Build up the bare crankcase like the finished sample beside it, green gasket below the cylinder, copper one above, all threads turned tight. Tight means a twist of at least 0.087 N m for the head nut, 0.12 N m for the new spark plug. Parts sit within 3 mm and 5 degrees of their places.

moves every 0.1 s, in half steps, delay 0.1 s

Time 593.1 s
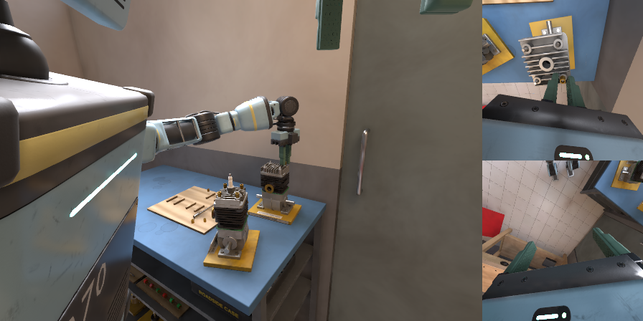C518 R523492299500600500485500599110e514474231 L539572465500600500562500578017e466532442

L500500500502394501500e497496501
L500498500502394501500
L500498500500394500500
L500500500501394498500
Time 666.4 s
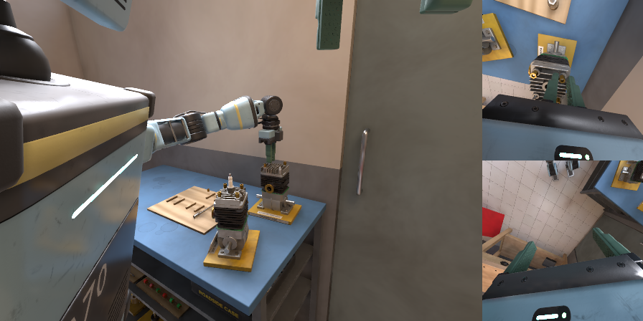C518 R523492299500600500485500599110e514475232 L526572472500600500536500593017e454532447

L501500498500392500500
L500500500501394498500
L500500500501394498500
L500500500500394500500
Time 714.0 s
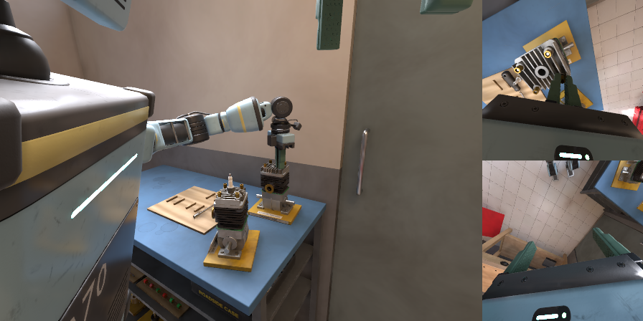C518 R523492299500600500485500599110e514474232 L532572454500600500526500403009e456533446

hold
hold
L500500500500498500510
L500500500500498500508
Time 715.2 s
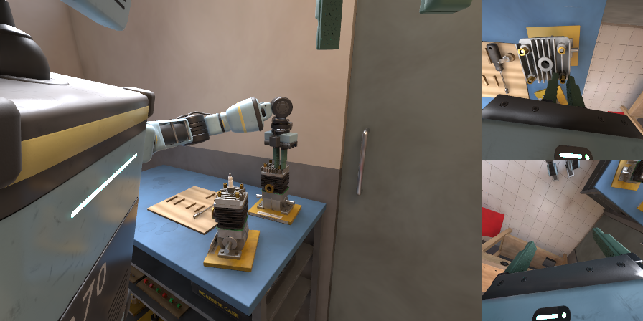C518 R523492299501600500485500599110e514474231 L532572454500600500584500446017e456533446

L500502500500392500500
L502500501500392500500
L500500500500394500500
L498500499502394501500
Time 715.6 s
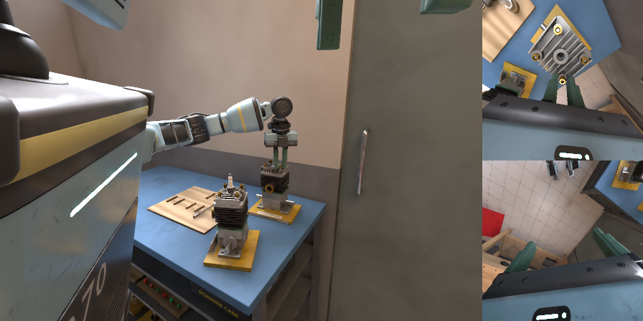C518 R523492299500600500485500599110e514474231 L532572454500600500597500524017e457534446

L500500500502394501500e500498500
L501500498500394500500
L500500500500392500500
L500500500500394500500
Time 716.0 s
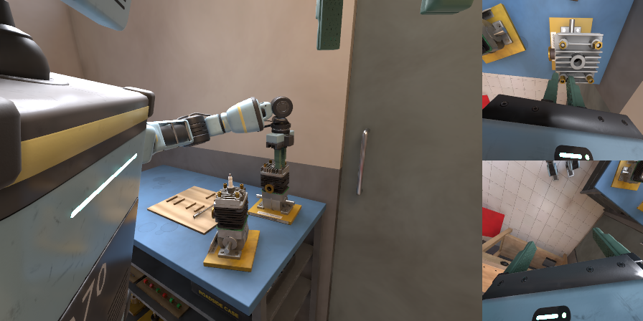C518 R523492299500600500485500599110e514474232 L532572454500600500550500587017e457534446

L500500500501394498500
L500500500501392498500
L500500500500392500500e500498500
L500500500500394500500
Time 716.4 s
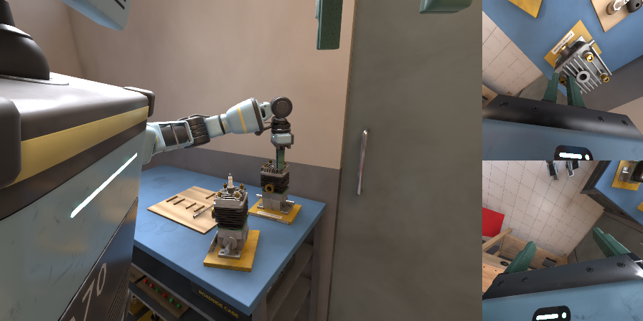C518 R523492299501600500485500599110e514474232 L532572454500600500482500598017e457535446

L500500500500394500500
L500502500500394500500
L500500500500394500500
L500500500500394500500
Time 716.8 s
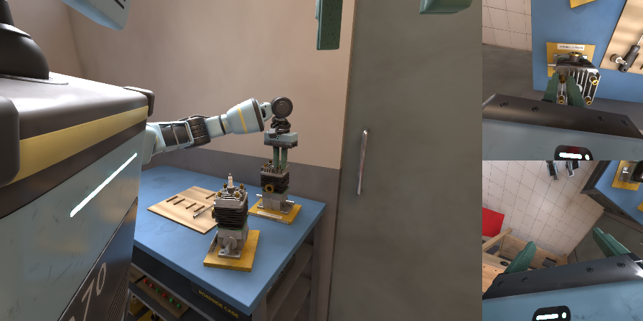C518 R523492299500600500485500599110e514474232 L532572454500600500412500547017e457536446

L500500500500392500500e502498501
L500498500500394500500
L500498500500394500500
L500500500502394501500
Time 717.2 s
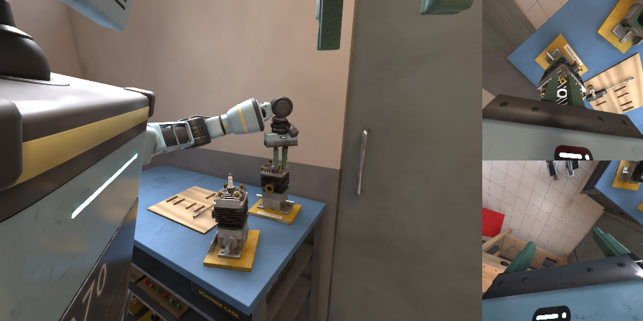C518 R523492299501600500485500599110e514474232 L532572454500600499405500469017e458537446

L500502500502406501500
L500500500501446498500
L500500500
L500500500500498500500
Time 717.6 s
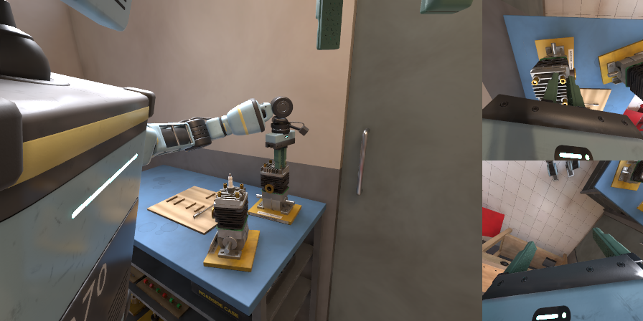C518 R523492299501600500485500599110e514474232 L532572454500600500427500431017e457537445

L500500500500500500483
L500502500
L500502500
hold
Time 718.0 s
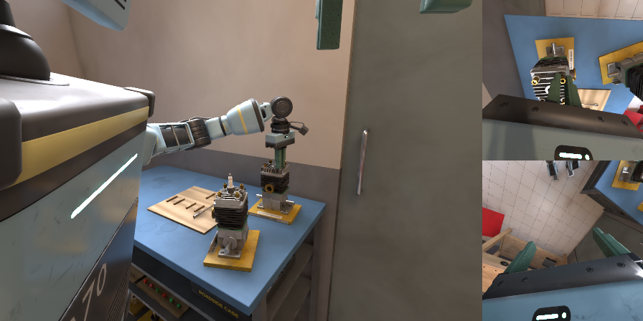C518 R523492299501600500485500599110e514474232 L532572454501600500428500431009e457537445

L500502500499514502500
L500502500499554502500
L500502500500590500500e496492502
L500502500500604500500
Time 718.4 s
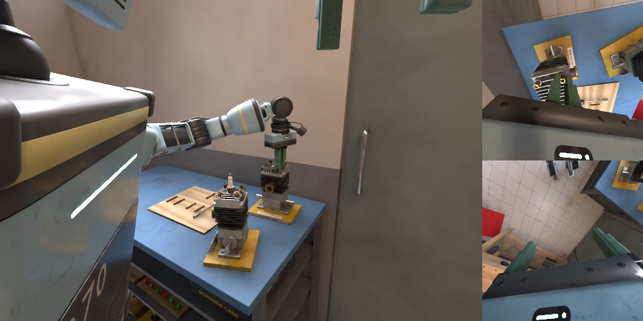C518 R523492299500600500485500599110e514474232 L532572454500600500407500462009e457537446

L500502500500606500500
L500502500499606502500
L500502500499604502500
L500502500499604502500
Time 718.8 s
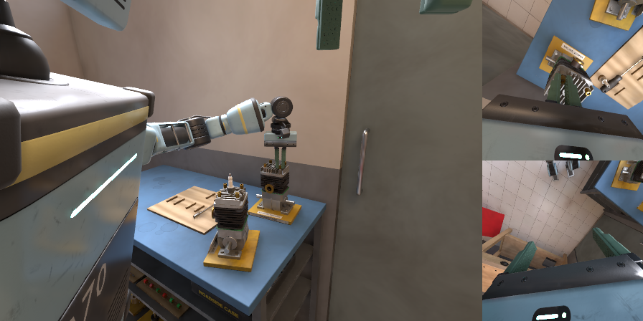C518 R523492299500600500485500599110e514474232 L532572454500600500408500539009e457536446

L500502500500606500500
L500502500500606500500e496492502
L500502500499606502500
L500502500499606502500
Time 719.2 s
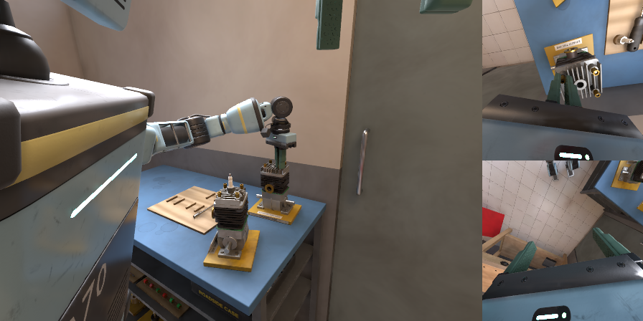C518 R523492299501600500485500599110e514474232 L532572454500600500464500593009e457535446

L500502500500608500500
L500502500500608500500
L500502500500606500500
L500502500499606502500e499492502
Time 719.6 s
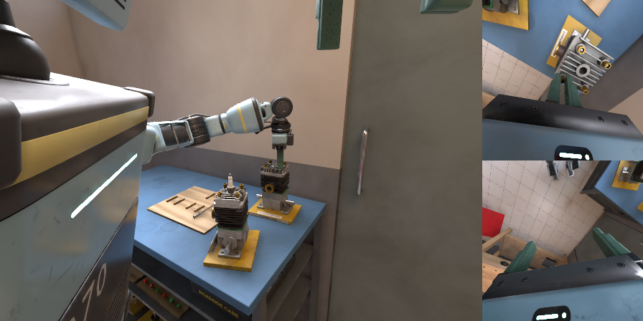C518 R523492299500600500485500599110e514474232 L532572454500600500543500590009e457535446

L500502500499606502500
L499502502500606500500
L499502502500606500500
L500502500500606500500
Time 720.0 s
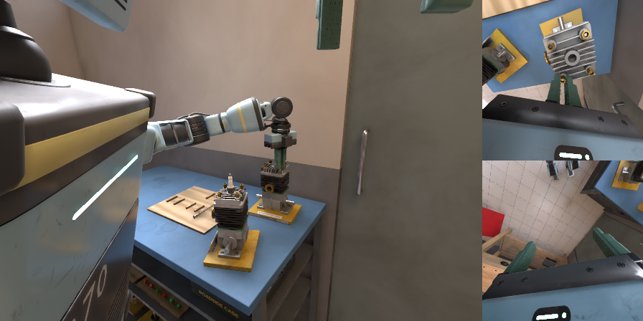C518 R523492299501600500485500599110e514475232 L532572454500600500595500532009e457534446

L500502500500606500500
L500502500499606502500
L499502502499606502500
L499502502500606500500e497492501
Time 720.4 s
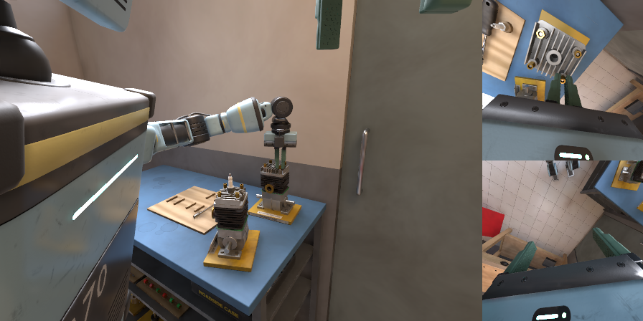C518 R523492299501600500485500599110e514475232 L532572454500600500589500455009e457534446

L500500500500606500500
L500500500500606500500
L500500500500592500500
L500500500500552500500
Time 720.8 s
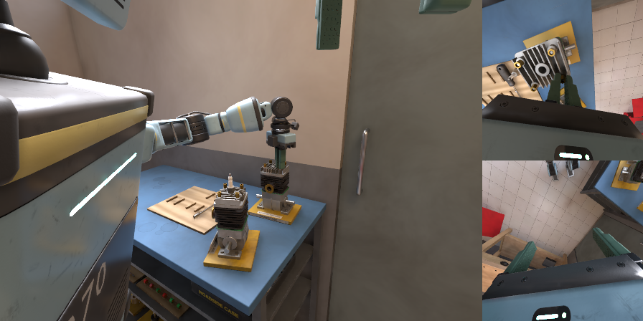C518 R523492299500600500485500599110e514474231 L532572454500600500533500406009e456533446

hold
L500500500499502502500
hold
L500500500500500500500
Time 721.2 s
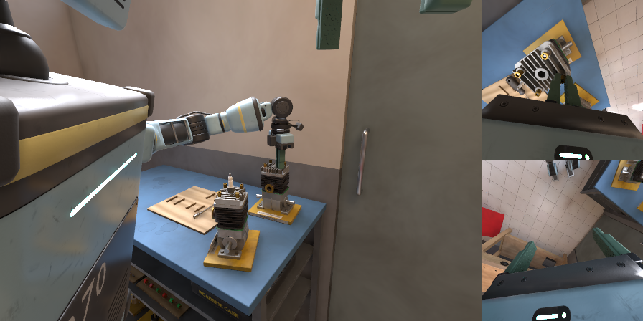C518 R523492299501600500485500599110e514474231 L532572454500600500526500403009e456533446

hold
hold
L500500500500500500510
L500500500500500500508
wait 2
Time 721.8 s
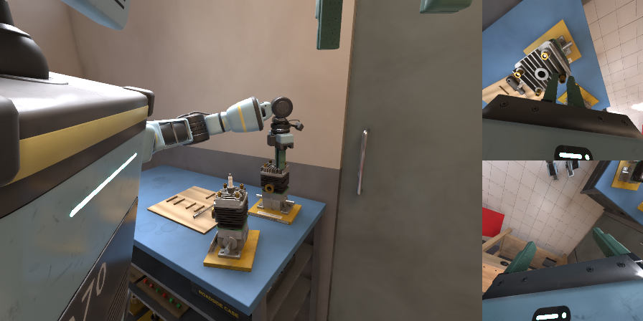C518 R523492299501600500485500599110e514474231 L532572454500600500526500403017e457533446

L500500500500486500500
L500500500500446500500
L500502500500410500500
L500502500500396500500e499498502
